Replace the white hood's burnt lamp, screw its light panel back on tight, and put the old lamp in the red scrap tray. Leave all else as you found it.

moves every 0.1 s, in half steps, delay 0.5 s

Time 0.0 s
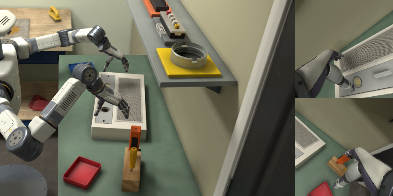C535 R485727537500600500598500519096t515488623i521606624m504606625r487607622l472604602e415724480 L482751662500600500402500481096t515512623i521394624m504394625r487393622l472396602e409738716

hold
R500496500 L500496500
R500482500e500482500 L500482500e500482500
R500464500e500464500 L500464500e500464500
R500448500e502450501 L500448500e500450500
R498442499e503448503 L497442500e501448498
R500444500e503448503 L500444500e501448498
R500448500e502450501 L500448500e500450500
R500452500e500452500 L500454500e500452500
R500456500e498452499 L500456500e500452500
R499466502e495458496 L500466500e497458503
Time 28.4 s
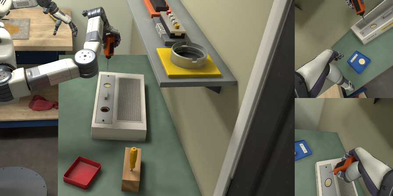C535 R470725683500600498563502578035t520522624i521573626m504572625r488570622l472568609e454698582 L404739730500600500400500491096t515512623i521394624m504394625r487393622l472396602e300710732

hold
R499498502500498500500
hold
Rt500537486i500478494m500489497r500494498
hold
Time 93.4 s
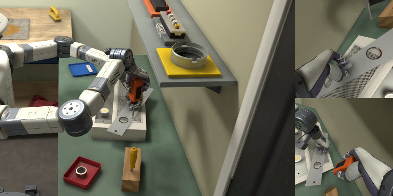C535 R507720574500600500572500569035t519522624i520574626m504572625r488570621l472568609e458693483 L508772616500600500406500535010t515466624i523441625m506441625r490460560l479460554e414726666

L469478519502490510500
Rt500534488i501480495m499490496r501495499 L452488530501484514500r500498499l500499499
L441496537502480517500
L436496540503480518500
L433496540505478519500
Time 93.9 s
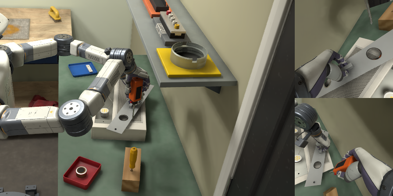C535 R507720574500600500572500569035t519522624i520574626m504572625r488570621l472568609e458693483 L508767616500600500406500535010t515466624i523441625m506441625r490459557l479460552e414723666

L433496540505478519500e463480529
L434496539502478520500
L436496540502480520500
L436496540502480520500
L442500535503482518500
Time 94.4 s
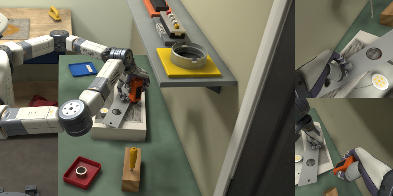C535 R507720574500600500572500569035t519522624i521574626m503572625r488570622l472568609e458693483 L496766623489599501403489523010t515466624i523441625m506441625r490457556l478459551e408720672

L452500530503484515500
L468506520502490510500
L483512512
L493516502500498503500
hold
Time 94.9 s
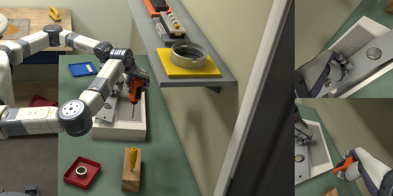C535 R507720574500600500572500569035t519522624i521574626m503572625r488570622l472568609e458693483 L480765632473596500404474505010t515466624i523441625m506441625r490457556l478459551e399717678

hold
hold
hold
hold
L500504500
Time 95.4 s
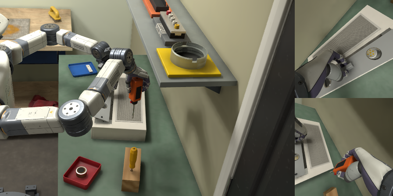C535 R507720574500600500572500569035t519522624i521574626m503572625r488570622l472568609e458693483 L472767637466594499406466497010t515466624i523441625m506441625r490457556l478459551e395717681

L499510502
L499512502
L499510502
L500508500
L500506500
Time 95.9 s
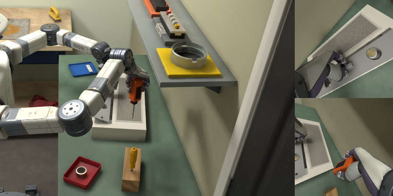C535 R507720574500600500572500569035t519522624i521574626m503572625r488570622l472568609e458693483 L472767637466594499406466497010t515466624i523441625m506441625r490457556l478459551e395718680

hold
L499500502
hold
hold
hold
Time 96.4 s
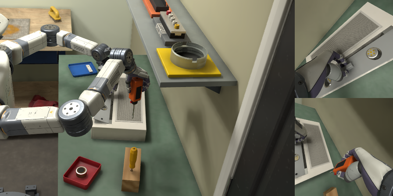C535 R507720574500600500572500569035t519522624i521574626m503572625r488570622l472568609e458693483 L472770637466594499406466497010t515466624i523441625m506441625r490457556l478459551e395719681

L497500500501500493500
Rt501534488i499480495m502490497r500495498 L494500501502500486500
L493500502500500482500
L494502501500500482500
L497502500501500483500
L500502500501500483500
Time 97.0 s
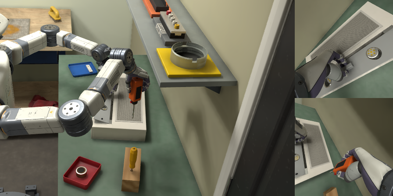C535 R507720574500600500572500569035t519522624i521574626m503572625r488570622l472568609e458693483 L472771637466594499406466497010t515466624i523441625m506441625r490457556l478459551e394719681

Rt500535487i500479495m500490497r500496499 L501502498500500484500
L500504497500500484500
L500502497502500486500
L500502497500500487500
L503502497500500490500
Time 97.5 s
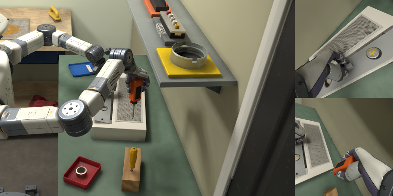C535 R507720574500600500572500569035t520522624i521574626m504572625r488570621l472568609e458693483 L472771637478597499403478497010t515466624i523441625m506441625r490457556l478459551e389720683

L504502498499500492500
L506500499
Rt499534488i499480495 L507498498t502489497m500505499l500499500e503492500
L507498498500500503500
L507498498499500507500
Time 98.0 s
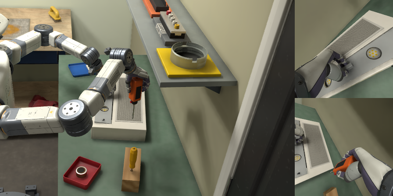C535 R507720574500600500572500569035t520522624i521574626m504572625r487570621l472568609e458693483 L472773637491600500400491497010t515466624i523441625m506441625r490457556l478459551e384721685

hold
hold
hold
Lt502487496i500503499m499502499
hold
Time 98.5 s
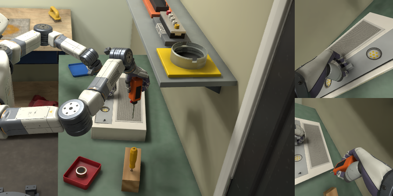C535 R507719574500600500572500569035t520522624i520574626m504572625r487570621l472568609e458693483 L474773637494600500400494497010t515467624i523442625m506442625r490457556l478458551e384721685

hold
L501500496500500497500
L499500494501500496500t502486496
L498502496501500493500
L500502497501502493500
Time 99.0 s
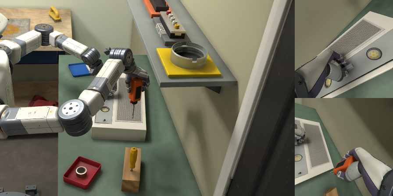C535 R507719574500600500572500569035t520522624i520574626m504572625r487570621l472568609e458693483 L474773637492600500400491497010t515467624i523443625m506442625r490457556l478458551e385721685

L500502497499502494500t503487496
L500502497499500494500
L500502497501500493500
L498502499499500494500
L496500502
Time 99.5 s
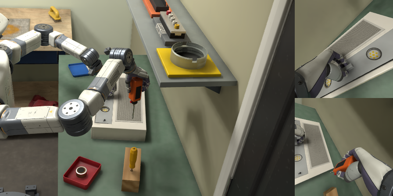C535 R507719574500600500572500569035t520522624i520574626m504572625r487570621l472568609e458693483 L474773637493600500400493496010t515467624i524442625m506442625r490457556l478458551e384721685

L493500505
L492500506
L495500503
L501500496
L505500494502500501500t501489497i499506498m500505498
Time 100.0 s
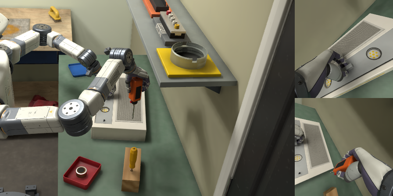C535 R507719574500600500572500569035t520522624i520574626m504572625r487570621l472568609e458693483 L473773637499600500400499497010t515467624i524442625m506442625r490457556l478458551e382721686

hold
hold
hold
hold
hold
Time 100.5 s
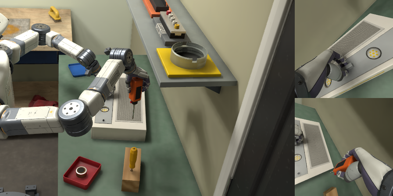C535 R507720573500600500572500569035t520522624i520574626m504572625r487570621l472568609e458693483 L473773637500600500400500497010t516465624i524441625m506440625r490457556l478458551e381721686

L501502498t501494498i499503499m500502499
Lt500499500i500499500m500500501
Rt498534488 Lt500502500i500498500m500498500
Lt500504500i500495500m500495500
Lt500508499i500492500m500491499r500501502l500501501
Lt500507500m500493500r500504504l501503503
Lr500501505l500502504
Lt500501500r500501503l501501506
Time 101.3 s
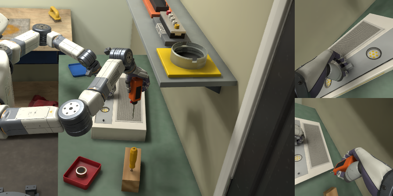C535 R507719574500600500572500569035t520522624i520574626m504572625r487570621l472568609e458693483 L473773637499600501400499497011t515467624i524441625m506441625r490457556l478458551e382722686

L499490502t500511500i500488500m500489500r500500502
L499476502t500523500i500477500m500477500r500499504l501500504
L503452497498502499500t501529501i500468500m500469500r500499504
L509428492495508496500t500527499m500473500r500500502
L518422484494516492500r500501501
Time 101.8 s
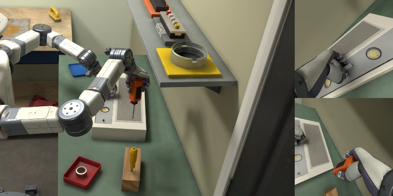C535 R507720573500600500572500569035t519522624i520574626m504572625r487570621l472568609e458693483 L473774637499600500400499497027t515475624i524432625m506432625r490460559l478460553e382722686

L529440477492526488500t500508498i500494499r500501501
L536462470490532484500
L541476466488536483500r500500501
L541482466486536483500r500500501l500501501
L541486469486534483500e515504494
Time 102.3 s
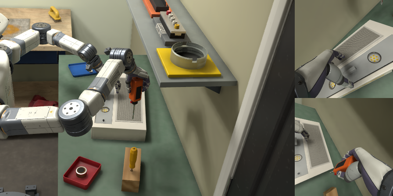C535 R507720574500600500572500569035t519522624i520574626m504572625r487570621l472568609e458693483 L475764636501600499400501500094t515507624i524398625m506397626r490459564l479460559e382719686

L541484469487534481500
L541484469487534481500
L541484469488534483500
L541484469488534483500
L541484469488534483500
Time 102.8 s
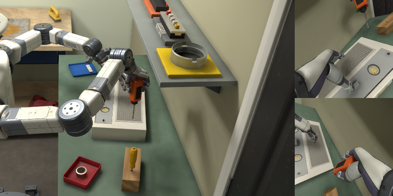C535 R507720574500600500572500569035t519522624i520574626m504572625r487570621l472568609e458693483 L484755628511599488405514527096t515513623i524396625m506394626r490460566l479461560e385719685

L541486469487534481500
L541486469487534481500
L541486469488536483500
L542484468488536483500
L542484468488536483500
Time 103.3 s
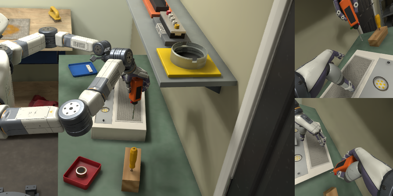C535 R507720574500600500572500569035t519522624i520574626m504572625r487570621l472568609e458693483 L495751620520594473419531550096t515513623i524396625m506394626r490460566l479461560e392722682

L542484468487534481500
L542484468488534483500
L542484468488534483500
L542484465488532483500
L533490457490526487500
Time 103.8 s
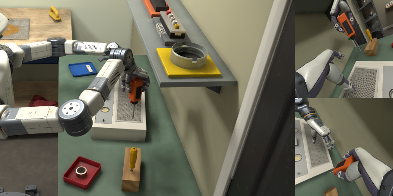C535 R507720574500600500572500569035t519522624i520574626m504572625r487570621l472568609e458693483 L504748613523588459440546565096t515513623i524396625m506394626r490460566l479461560e404731673

L523492447493520489500
L513494443497512495500e529490459
L505496450e514494480
L501500464
hold
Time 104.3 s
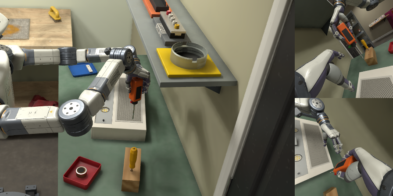C535 R507720574500600500572500569035t519522624i520574626m504572625r487570621l472568609e458693483 L515743603521579442470561573096t515513623i524396625m506394626r490460566l479461560e420734657

hold
hold
L491500495
L483498489498500499500
L477498486
